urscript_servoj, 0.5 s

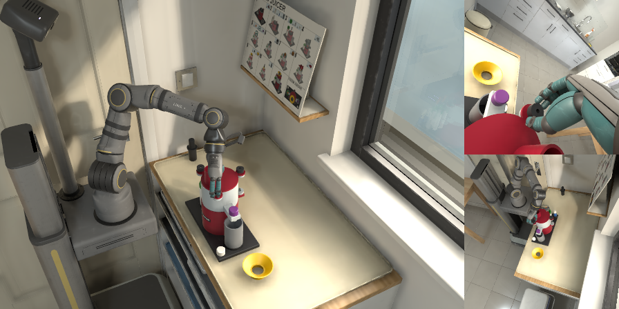R joints 132 -31 86 100 -5 74 79, 339 -252 240, 0 0 -100, -54 -84 0, 25, tips 13 21 105, 18 59 105, 3 60 105. Torso joints 496. Base. Camera -64 -1180 1177, 34 70 -62, 90 -44 0
servoj([2.3098, -0.5386, 1.4984, 1.7401, -0.0913, 1.2905, 1.3773])
rq_move(174)
set_thumb([0.013, 0.021, 0.105])
set_index([0.018, 0.059, 0.105])
set_middle([0.003, 0.060, 0.105])
set_torso([0.496])
set_base([0.000, 0.000, 0.0000])

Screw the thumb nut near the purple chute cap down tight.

servoj([1.3153, -0.3318, 0.5028, 2.0989, 0.1152, 0.6979, 0.0796])
rq_move(165)
set_thumb([0.013, 0.020, 0.105])
set_middle([0.003, 0.060, 0.106])
set_base([0.000, 0.000, -0.0001])
